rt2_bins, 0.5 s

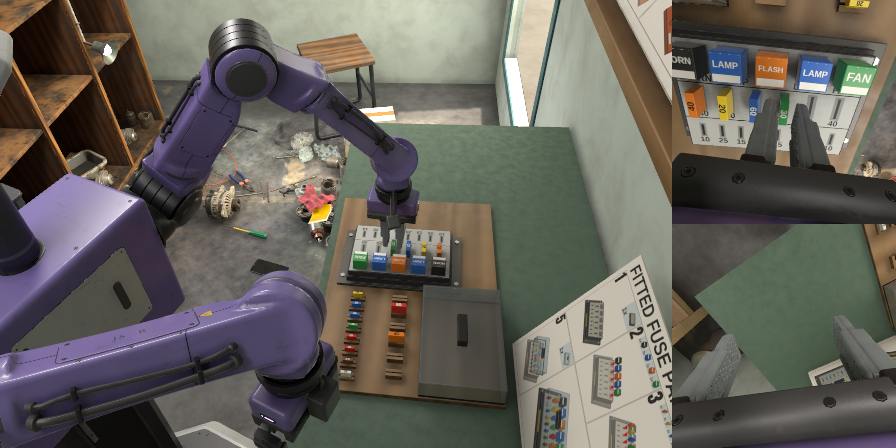R 489 2 293, 0 0 -100, 0 100 0, 94. L 377 506 92, 0 0 -100, -97 -24 0, 18. Base. Camera 701 -223 905, -39 61 -69, 88 47 -7

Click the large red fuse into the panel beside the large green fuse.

0 128 128 128 128 128 128 0 142 103 128 128 128 56 207 128 128 128
